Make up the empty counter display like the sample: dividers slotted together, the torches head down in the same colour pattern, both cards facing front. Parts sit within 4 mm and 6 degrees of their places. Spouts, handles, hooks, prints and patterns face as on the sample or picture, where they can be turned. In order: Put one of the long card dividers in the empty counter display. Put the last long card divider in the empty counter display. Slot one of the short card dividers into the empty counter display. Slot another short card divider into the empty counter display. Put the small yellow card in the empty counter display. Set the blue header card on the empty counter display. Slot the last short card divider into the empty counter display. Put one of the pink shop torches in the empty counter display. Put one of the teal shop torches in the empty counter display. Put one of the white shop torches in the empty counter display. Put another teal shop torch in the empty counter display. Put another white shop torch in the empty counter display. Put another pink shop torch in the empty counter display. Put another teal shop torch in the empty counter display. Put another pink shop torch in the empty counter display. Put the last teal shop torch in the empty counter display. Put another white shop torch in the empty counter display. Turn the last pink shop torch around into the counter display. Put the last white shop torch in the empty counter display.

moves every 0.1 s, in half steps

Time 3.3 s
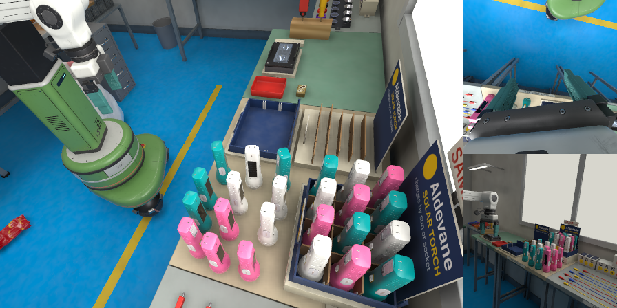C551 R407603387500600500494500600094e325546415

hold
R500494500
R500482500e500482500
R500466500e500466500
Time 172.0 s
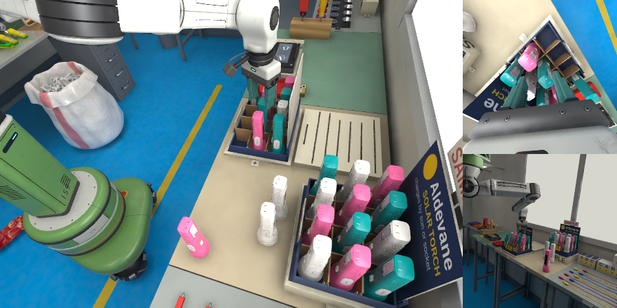C551 R509619388500600500438500578052e448527337

R509498387500562500500e460500457
R509500387500562500500e465502463
R510498388500562500500e466498468
R510498388500562500500e472502473
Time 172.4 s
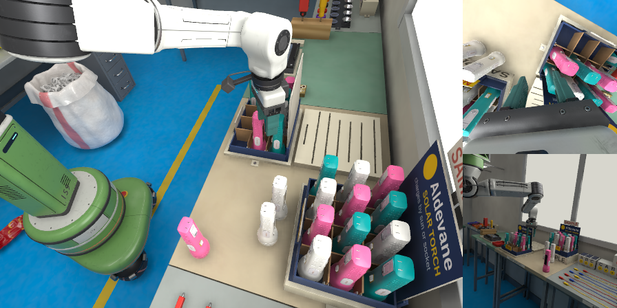C551 R511619364500600501480499598052e440527328

R510500388500560500500e474506477
R509500389500560500500e476506480
R507500391498554501500e480506485
R508498395498542501500e489508491
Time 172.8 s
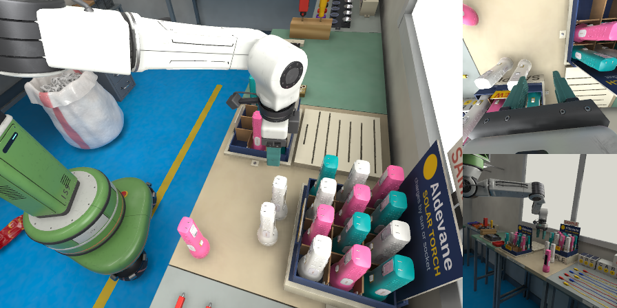C551 R513619340500600501523500597052e435528324

R508500414499526498500e493510493
R505500441
R502500467500502500500
R501498487
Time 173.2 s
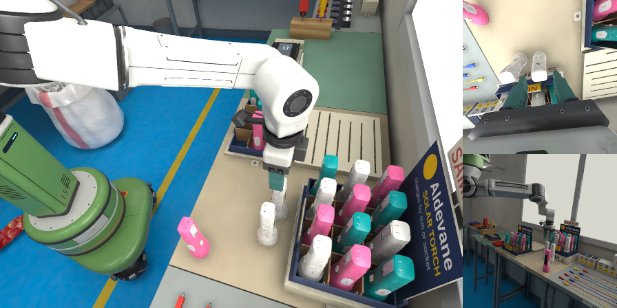C551 R515619326500600501535499594052e434530323

R502498499
hold
hold
R501510502
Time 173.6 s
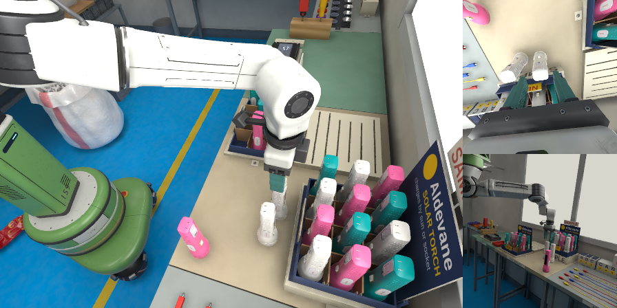C551 R515619326500600500534500594052e434530323

R501524502
R501540502500502500500
R500548500
R500540500
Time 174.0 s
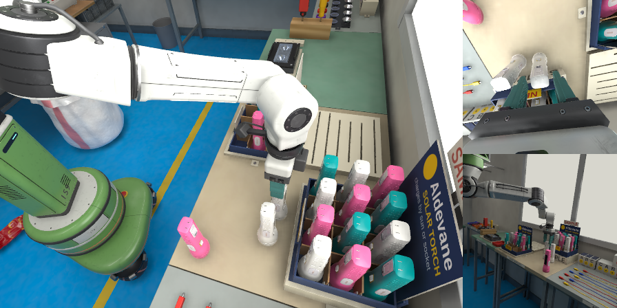C551 R515628326500600501535500594052e435536324

R500526500499502498460
R500514500499500498460e504504502
R498508501500500500460
hold
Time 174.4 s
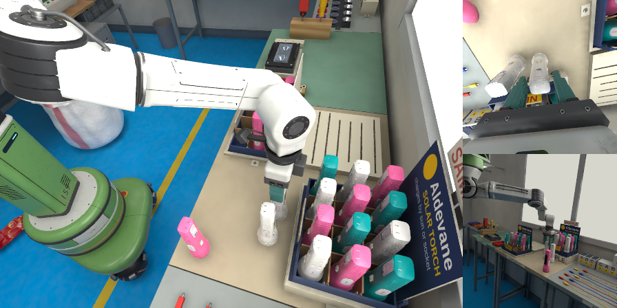C551 R515631326500600500536500593050e436538324

hold
R500500500500500500460
R500500500500500500461
hold
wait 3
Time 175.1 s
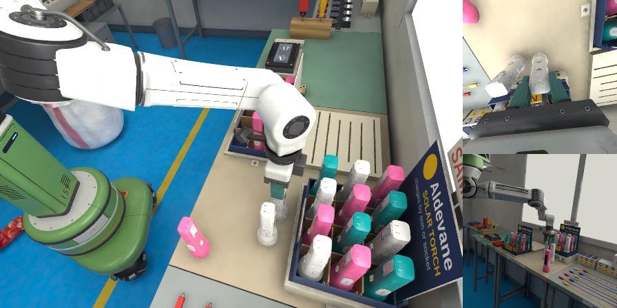C551 R515631326500600500536500593038e436538324

R500484500
R499464503
R497434507
R496410515e487438492
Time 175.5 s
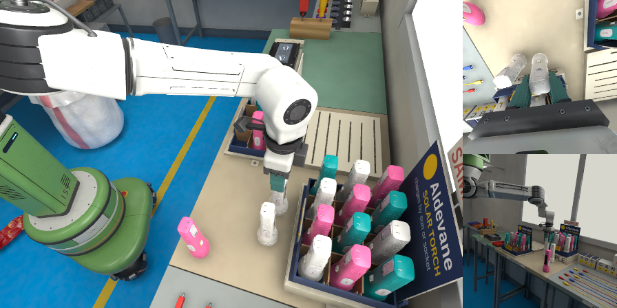C551 R515621327500600500536500593038e434533323

R492398530e489426495
R486400546e483424497
R480412565501498502500
R476422578
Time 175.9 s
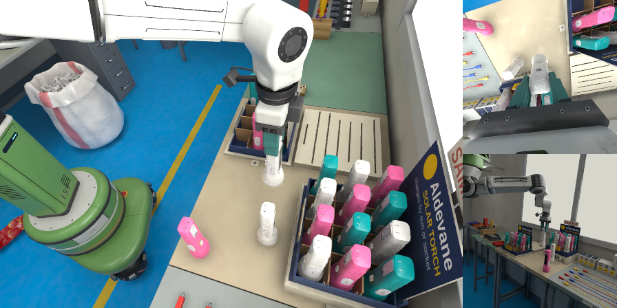C551 R512601338500600500535500594038e431518322

R473438591500498500500
R471450598e499452513
R470458601e503452518
R470462604501498502500e509464520
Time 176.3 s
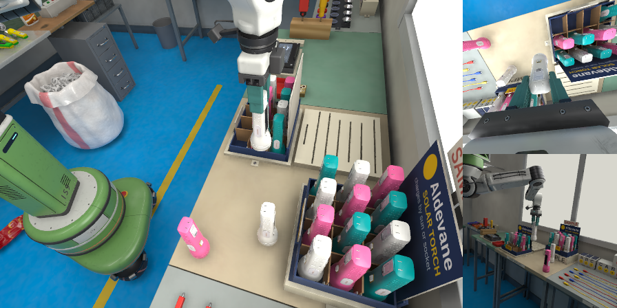C551 R505591359500600500534500594038e430507325

R471464605e510492510
R471464605
R472466604e520502515
R474466606500498500500e528508519
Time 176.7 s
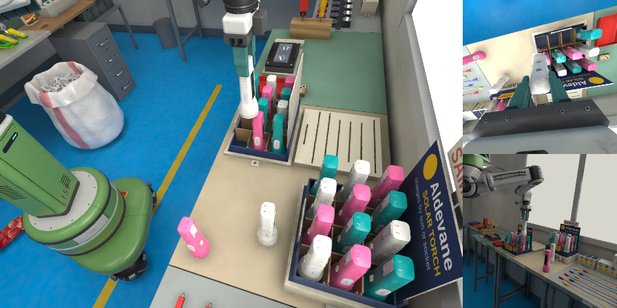C551 R499583381500600500534500594038e433505328

R479468607e536500531
R485470608e542488544
R498478603e548486555
R509492594e550494558
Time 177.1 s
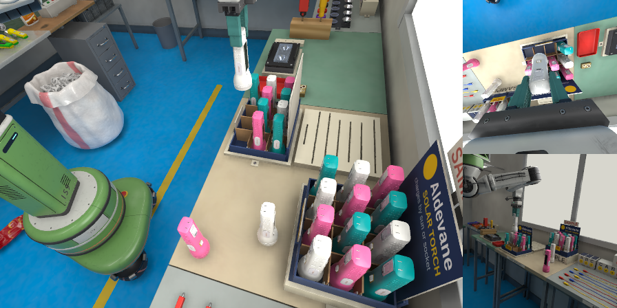C551 R498578403500600500533500594038e442504337

R517526573500498500500e549518549
R519564555e545540537
R516592533e536554524
R508606519e528564512
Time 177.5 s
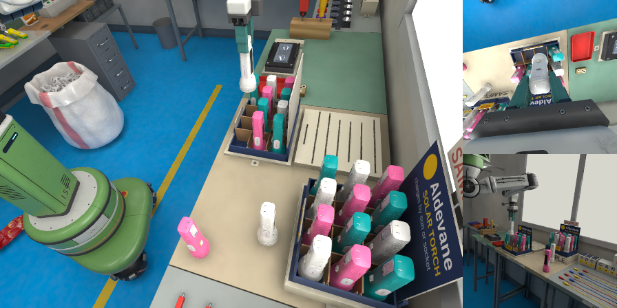C551 R501593414500600499532501595038e452511346

R503608508502498499500e521566505
R501600502e515560504
R501574497e508546502
R499546498e506526505
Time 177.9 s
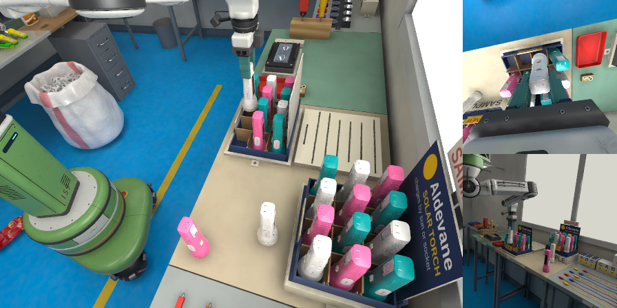C551 R501611414500600500531500595038e455523347

R498522501e502510503
Re501504502
hold
hold
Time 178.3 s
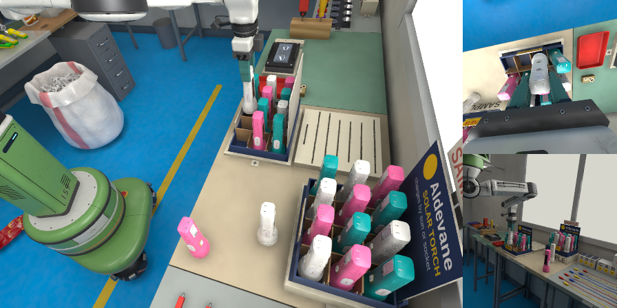C551 R501613415500600500531500595038e456525347

R501504497
R501508497
R501516497
R500522500
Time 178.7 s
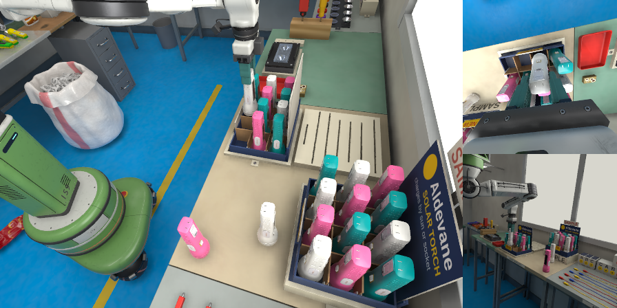C551 R501616414500600500531500595038e456526347

R500532500
R502538499
R502542499
R500542500
